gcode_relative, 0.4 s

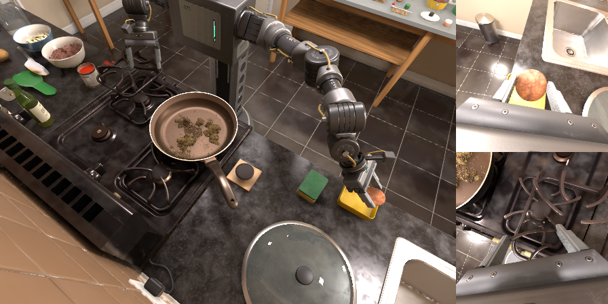R 456 -34 112, 39 25 -89, 53 -85 -1, 95. L 487 887 79, 2 76 -65, 100 -3 -1, 61. Camera 963 651 743, -46 -26 -85, -53 84 3

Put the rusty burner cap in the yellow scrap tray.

T1 G91 G1 X0.0 Y0.0 Z0.0 A0.0 B0.0 C0.0 S80.0
T2 G91 G1 X-5.3 Y-8.7 Z-22.2 A-0.1 B-0.4 C0.0 S47.0
